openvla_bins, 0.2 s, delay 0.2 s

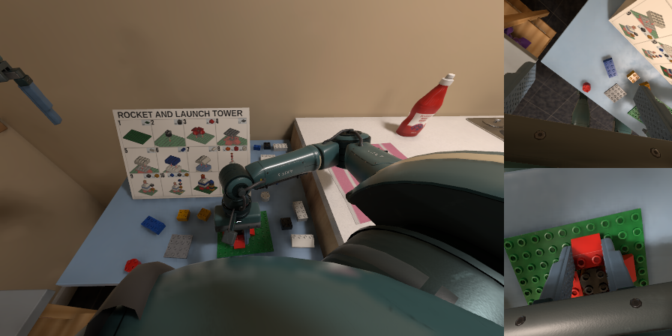R -37 202 474, -1 84 55, -99 6 -11, 30. L -445 -79 311, -1 70 71, 87 -35 35, 110. Base. Head -30 46. Camera 1309, 0 -70 -72

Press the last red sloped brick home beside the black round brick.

129 131 131 128 128 128 46 128 128 128 128 128 128 255 128 128 128 128 128
